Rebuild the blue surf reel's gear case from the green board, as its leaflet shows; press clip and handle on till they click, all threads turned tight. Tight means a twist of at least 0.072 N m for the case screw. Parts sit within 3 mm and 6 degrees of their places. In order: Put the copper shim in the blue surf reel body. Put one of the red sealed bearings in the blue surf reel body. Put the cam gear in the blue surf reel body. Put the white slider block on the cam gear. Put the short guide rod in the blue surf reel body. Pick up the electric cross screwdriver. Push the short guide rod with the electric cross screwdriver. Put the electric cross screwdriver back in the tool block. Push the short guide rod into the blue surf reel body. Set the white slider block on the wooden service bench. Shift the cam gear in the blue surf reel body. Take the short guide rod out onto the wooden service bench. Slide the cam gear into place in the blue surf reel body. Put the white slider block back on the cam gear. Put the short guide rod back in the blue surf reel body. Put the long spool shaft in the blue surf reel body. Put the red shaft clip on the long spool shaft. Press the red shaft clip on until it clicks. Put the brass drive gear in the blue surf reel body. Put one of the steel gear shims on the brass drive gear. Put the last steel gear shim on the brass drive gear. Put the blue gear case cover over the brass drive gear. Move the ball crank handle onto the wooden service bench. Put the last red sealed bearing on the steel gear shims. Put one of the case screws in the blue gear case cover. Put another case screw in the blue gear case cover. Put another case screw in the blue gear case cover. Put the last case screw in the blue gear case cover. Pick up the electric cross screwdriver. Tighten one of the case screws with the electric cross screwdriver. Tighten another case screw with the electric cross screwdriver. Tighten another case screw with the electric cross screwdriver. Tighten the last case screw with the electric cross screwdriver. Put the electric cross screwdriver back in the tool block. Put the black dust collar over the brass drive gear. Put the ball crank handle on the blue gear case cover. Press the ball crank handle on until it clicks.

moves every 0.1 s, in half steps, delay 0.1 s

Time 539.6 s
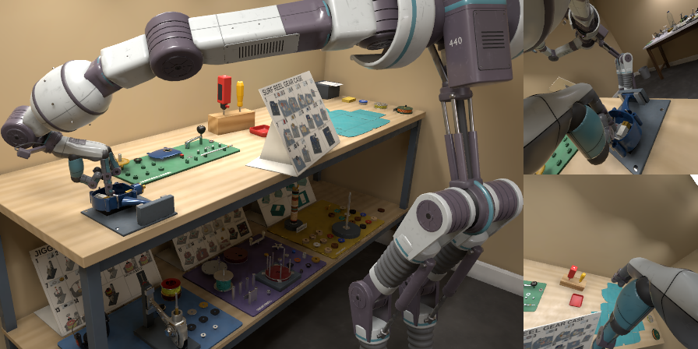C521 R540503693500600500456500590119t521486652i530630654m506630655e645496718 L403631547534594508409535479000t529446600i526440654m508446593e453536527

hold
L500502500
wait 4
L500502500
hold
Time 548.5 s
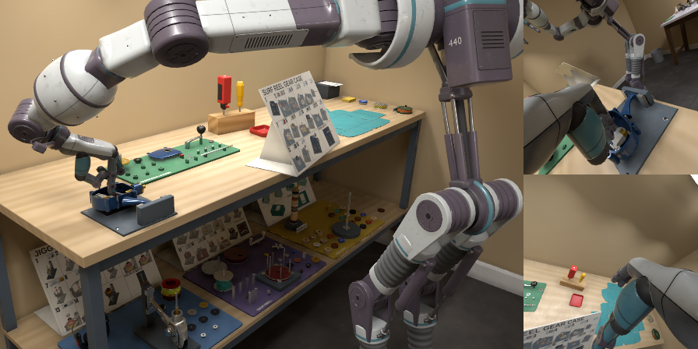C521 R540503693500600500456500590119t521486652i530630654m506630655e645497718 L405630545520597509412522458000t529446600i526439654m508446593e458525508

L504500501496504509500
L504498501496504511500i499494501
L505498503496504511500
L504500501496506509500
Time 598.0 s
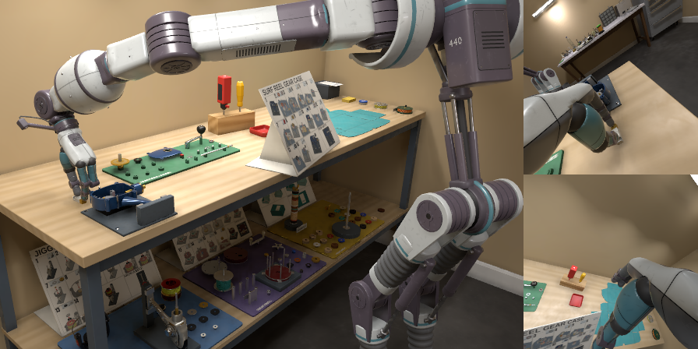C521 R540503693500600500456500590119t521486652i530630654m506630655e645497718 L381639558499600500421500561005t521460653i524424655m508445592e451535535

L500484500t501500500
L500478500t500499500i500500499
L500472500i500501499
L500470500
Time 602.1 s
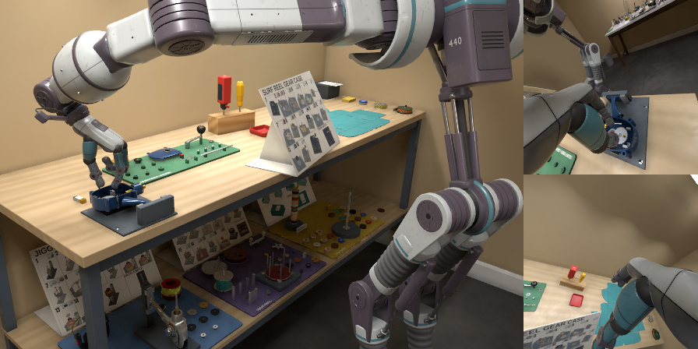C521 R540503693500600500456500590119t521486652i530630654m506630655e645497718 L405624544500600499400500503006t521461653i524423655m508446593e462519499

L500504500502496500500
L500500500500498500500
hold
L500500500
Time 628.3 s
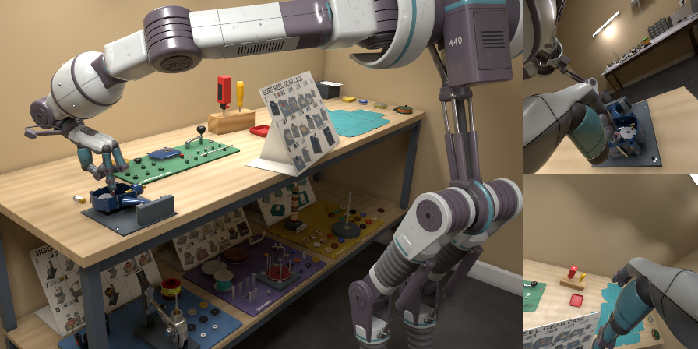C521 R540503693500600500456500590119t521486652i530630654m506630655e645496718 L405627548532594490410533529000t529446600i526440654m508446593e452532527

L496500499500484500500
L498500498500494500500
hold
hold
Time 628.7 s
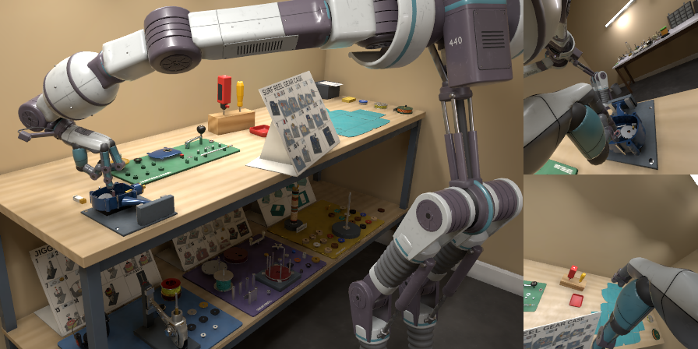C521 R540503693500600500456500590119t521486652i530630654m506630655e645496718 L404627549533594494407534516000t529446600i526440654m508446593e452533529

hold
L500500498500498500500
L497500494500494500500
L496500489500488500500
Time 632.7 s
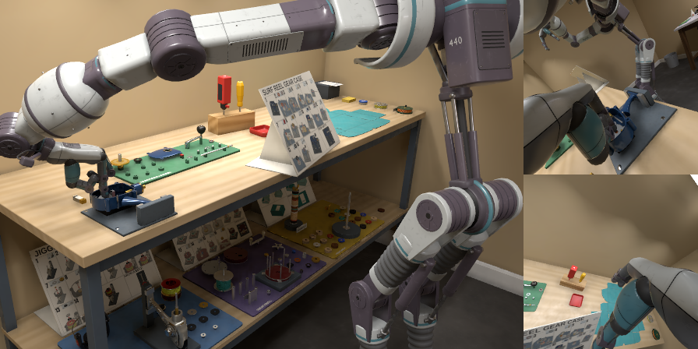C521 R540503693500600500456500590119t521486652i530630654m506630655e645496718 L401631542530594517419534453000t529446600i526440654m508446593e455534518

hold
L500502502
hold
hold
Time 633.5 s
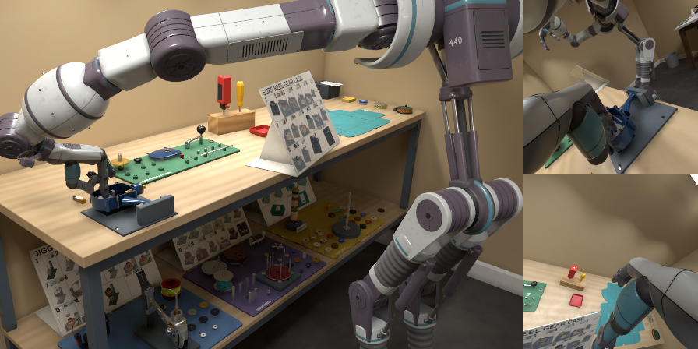C521 R540503693500600500456500590119t521486652i530630654m506630655e645496718 L401631542530594517419534453000t529446600i526440654m508446593e455534518

L500498500500496498500
L502496500498494498500
L504494499497490496500
L506492497497486496500
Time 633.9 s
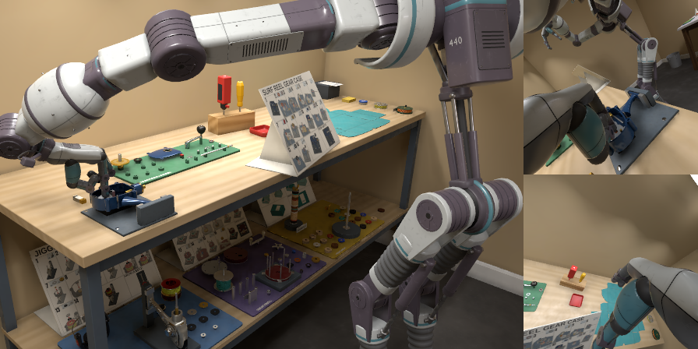C521 R540503693500600500456500590119t521486652i530630654m506630655e645496718 L402631542530594517420534450000t529445600i526440654m508446593e455533517

L507492495497486496500
L509494494497484494500
L511498494497482494500
L515500493497482494500
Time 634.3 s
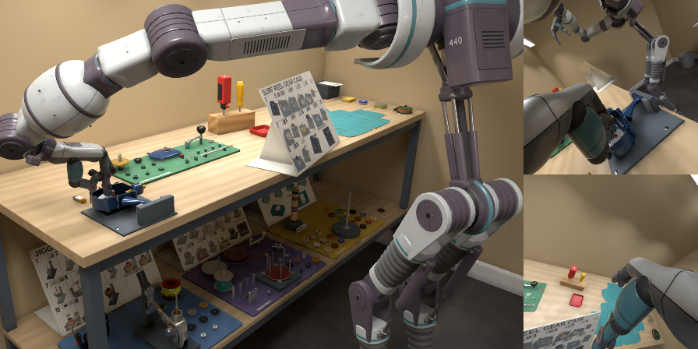C521 R540503693500600500456500590119t521486652i530630654m506630655e645496718 L403629542531593518427536441000t529445600i526440654m508446593e456531513

L515502493497482494500
L513506493497482494500
L509508494497484494500
L505508495499486496500
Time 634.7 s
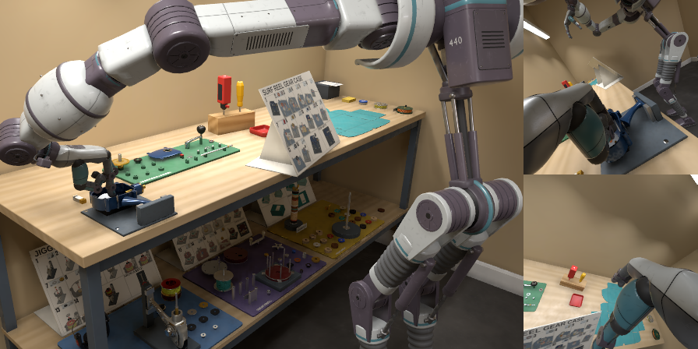C521 R540503693500600500456500590119t521486652i530630654m506630655e645496718 L406630540533593519438537431000t529445600i526440654m508446593e458527508

L504508497499488496500
L504508497
L502506498500496498500
L500504500
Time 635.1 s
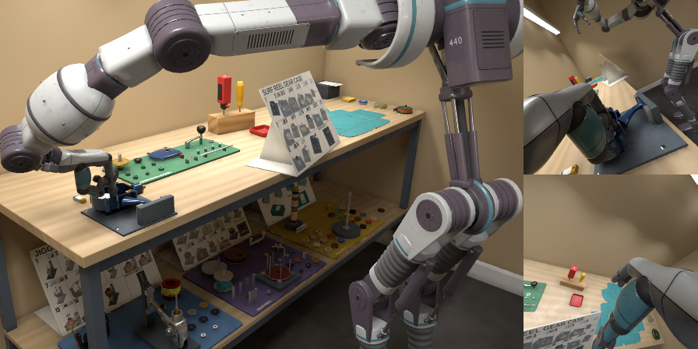C521 R540503693500600500456500590119t521486652i530630654m506630655e645496718 L408632539534592521445537426000t529445600i526440654m508446593e458527507

L500506500
L500508500
L500506500
hold
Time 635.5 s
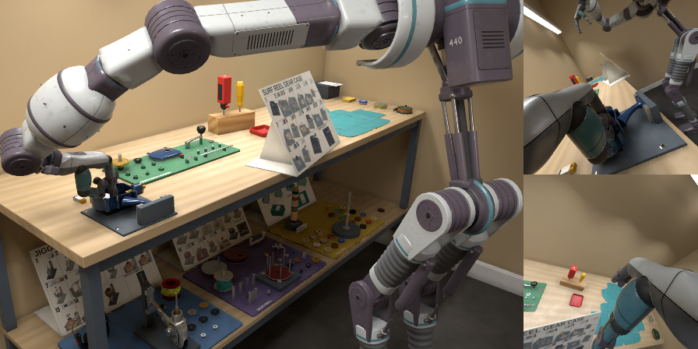C521 R540503693500600500456500590119t521486652i530630654m506630655e645496718 L407633539534592521446538425000t529445600i526440654m508446593e458528508

hold
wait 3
L500504500
L500506500
hold
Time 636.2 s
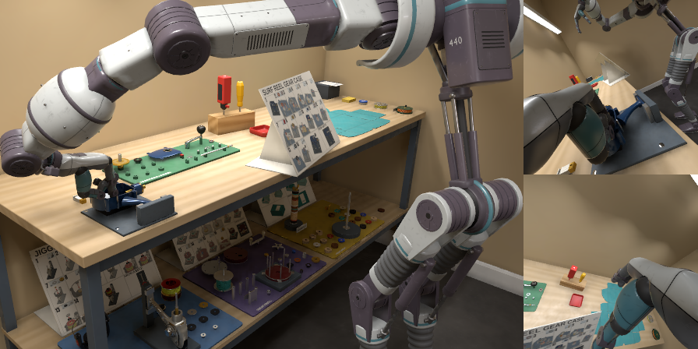C521 R540503693500600500456500590119t521486652i530630654m506630655e645496718 L407633539534592521445538425000t529445600i526440654m508446593e458528508

hold
L500504502500500500500
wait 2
L502500502
L502498502498500500500
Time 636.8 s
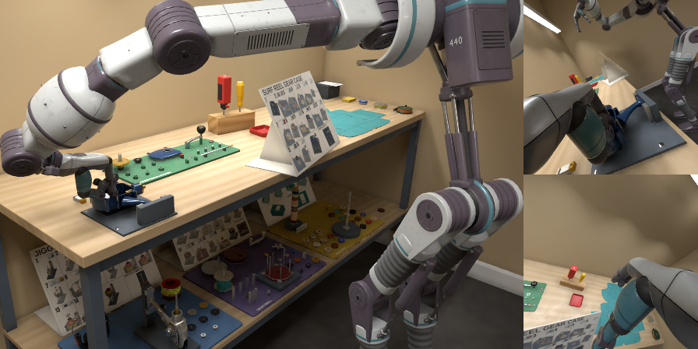C521 R540503693500600500456500590119t521486652i530630654m506630655e645496718 L407634539533592521445537425000t529445600i526440654m508446593e458528508

L502496502489500508500t501500500
L503496504481498516500
L505496503479498518500
Re500502500 L505496503481500516500e519472462
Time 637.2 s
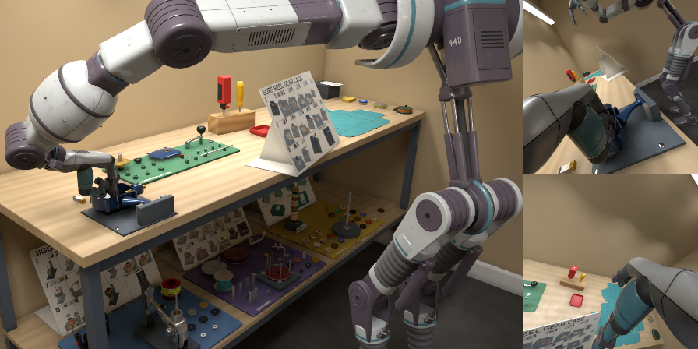C521 R540503693500600500456500590119t521486652i530630654m506630655e645496718 L408634540528595514444528422000t530445600i526440654m508446593e460523503

L501498504487500509500t499500500
L498502502
hold
hold
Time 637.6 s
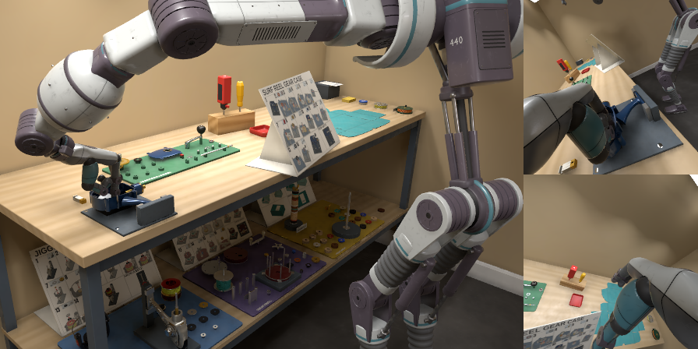C521 R540503693500600500456500590119t521486652i530630654m506630655e645497718 L408633540521598504442516420000t530445600i526440654m508446593e463519498

hold
Li500501500
hold
Li500501500
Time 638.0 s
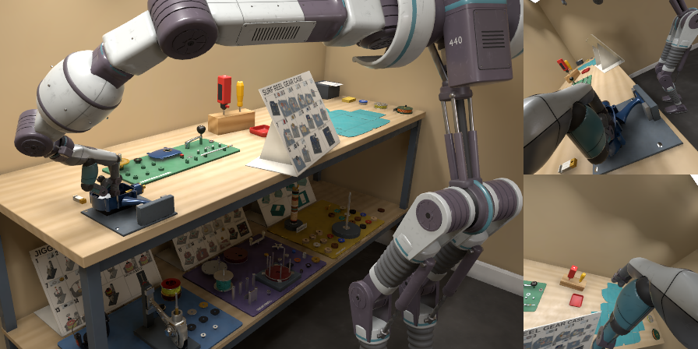C521 R540503693500600500456500590119t521486652i530630654m506630655e645497718 L408633540521598505442516420000t529445600i526440654m508446593e462519498

hold
hold
L500502500
L500504500
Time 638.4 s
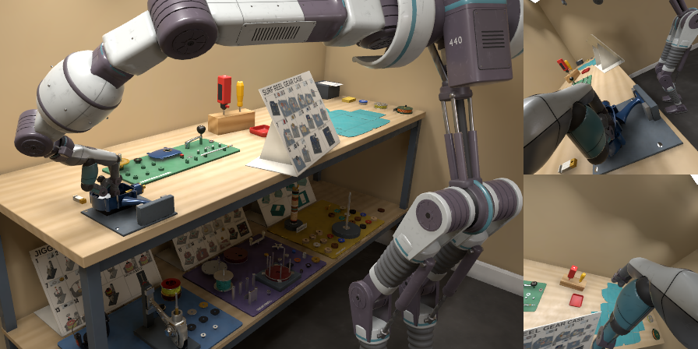C521 R540503693500600500456500590119t521486652i530630654m506630655e645497718 L408633540521598505442516420000t529445600i526441654m508446593e462519498

hold
hold
hold
hold
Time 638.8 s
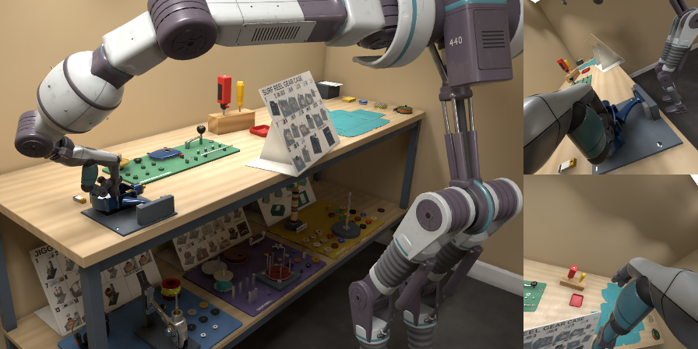C521 R540503693500600500456500590119t521486652i530630654m506630655e645497718 L408634540521598505442516420000t529445600i526441653m508446593e462519498

hold
L500502500
L500504500
hold
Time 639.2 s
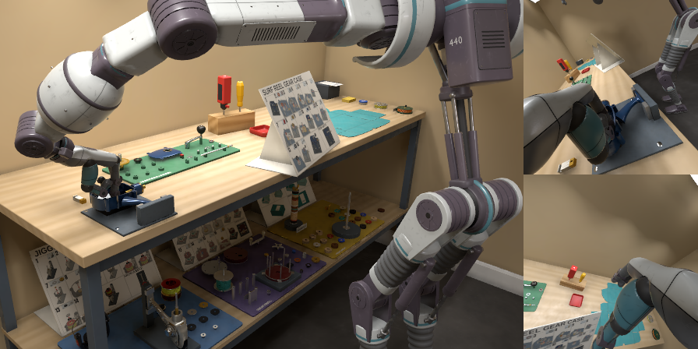C521 R540503693500600500456500590119t521486652i530630654m506630655e645497718 L408634540521598505442516420000t529445600i526441653m508446593e462519498

hold
hold
hold
hold
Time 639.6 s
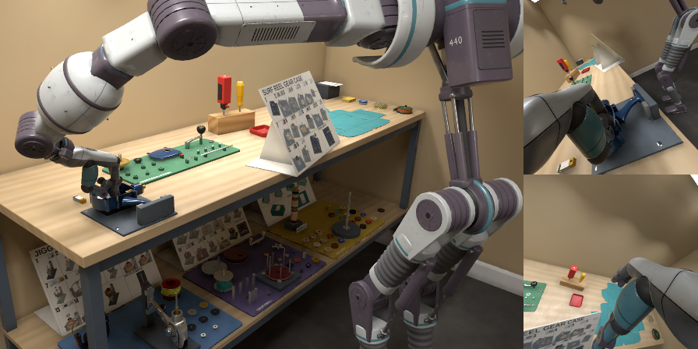C521 R540503693500600500456500590119t521486652i530630654m506630655e645497718 L408634540521598505442516420000t529445600i526441653m508446593e462519499

L500502500
hold
L500502500
hold
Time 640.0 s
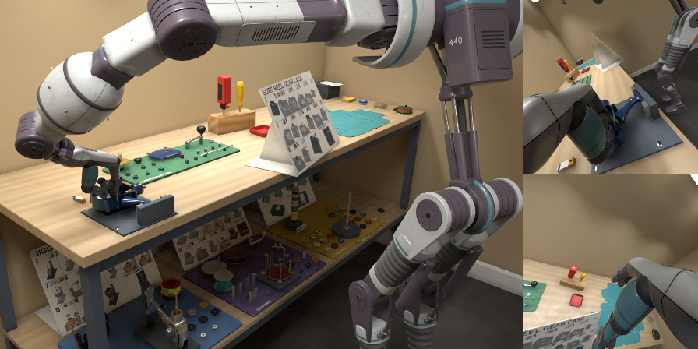C521 R540503693500600500456500590119t521486652i530630654m506630655e645497718 L408635540521598505442516420000t529445600i526441653m508446593e462519499

hold
hold
hold
L500502500
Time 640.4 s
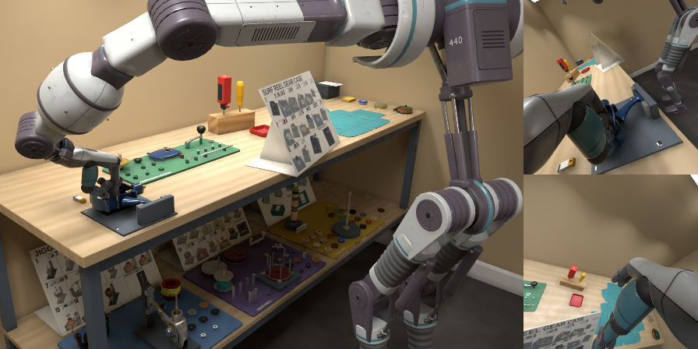C521 R540503693500600500456500590119t521486652i530630654m506630655e645497718 L408635540521598505442516420000t529445600i526441653m508446593e462520499

hold
L500502500
hold
hold
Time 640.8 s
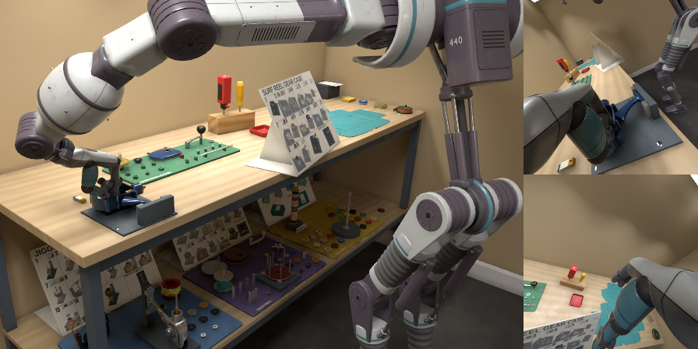C521 R540503693500600500456500590119t521486652i530630654m506630655e645497718 L408635540521598505442516420000t529445600i526441653m508446593e462520499

hold
hold
L502502500505498505500
L502500500508496509500
L502500498
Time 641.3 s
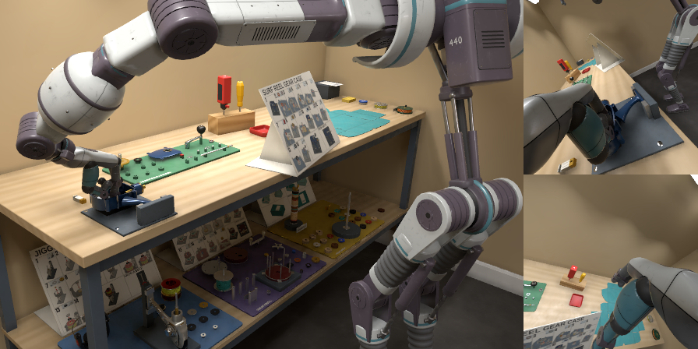C521 R540503693500600500456500590119t521486652i530630654m506630655e645497718 L408635540518598508443517420000t529445600i526441653m508446593e463518497

hold
hold
hold
Li500501500
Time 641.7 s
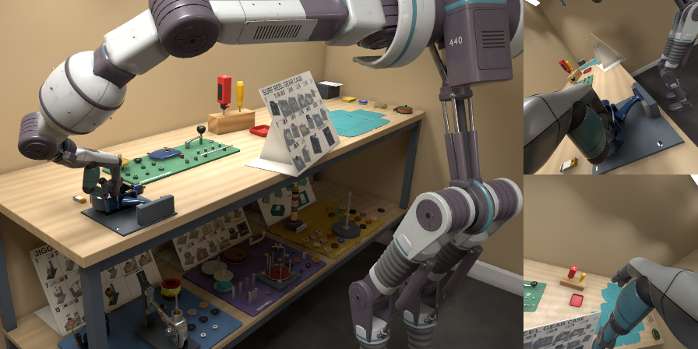C521 R540503693500600500456500590119t521486652i530630654m506630655e645497718 L408635540517598508443517420000t529445600i526441653m508446593e463518496

hold
Li500499500
hold
hold
L500500502
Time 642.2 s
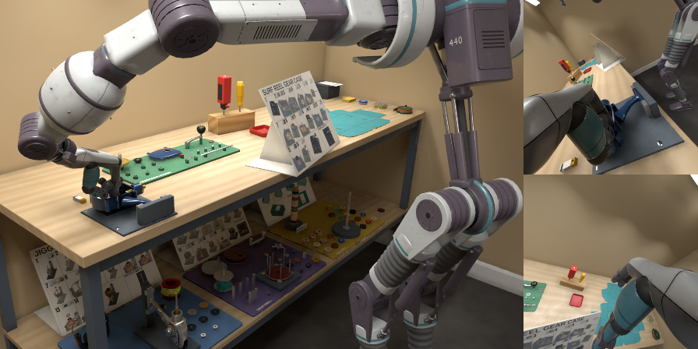C521 R540503693500600500456500590119t521486652i530630654m506630655e645497718 L408635540517598508443517420000t529446600i526441653m508446593e463518496

Li500498501
L502500502
hold
hold
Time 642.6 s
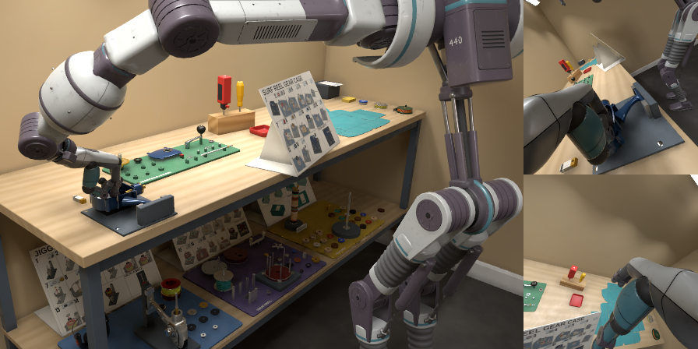C521 R540503693500600500456500590119t521486652i530630654m506630655e645497718 L408635540517598508443517419000t529446600i526441653m508446593e463518496

Li499498501
hold
hold
L500500500502500500500i499499501
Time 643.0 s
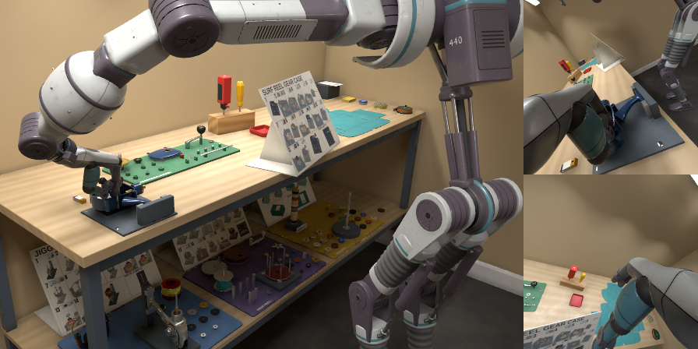C521 R540503693500600500456500590119t521486652i530630654m506630655e645497718 L408635540517598508443517420000t529446600i526442653m508446593e463518496

L500500500504500499500i499497501
L500500500
L500498500502500498500
L500498502504500497500
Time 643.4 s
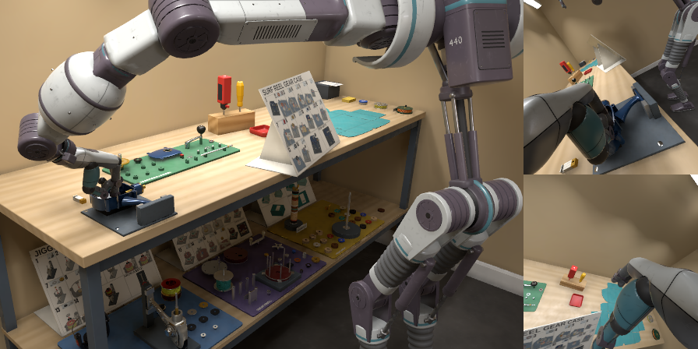C521 R540503693500600500456500590119t521486652i530630654m506630655e645497718 L408635540518598510443518420000t529446600i526441653m508446593e463518496

hold
hold
Li499497501
hold
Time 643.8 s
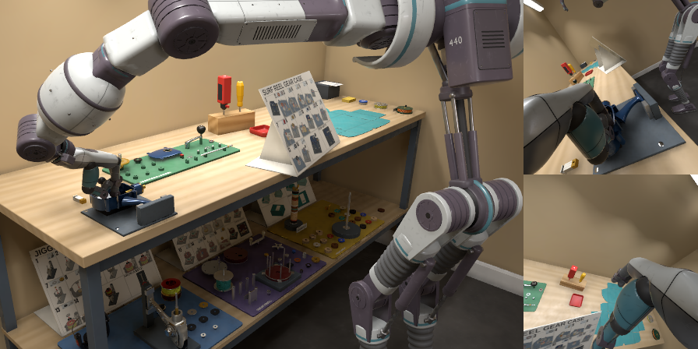C521 R540503693500600500456500590119t521486652i530630654m506630655e645497718 L408634540519598511443520420000t529446600i526441653m508446593e463518497

hold
hold
L500500500502500498500
L500498500
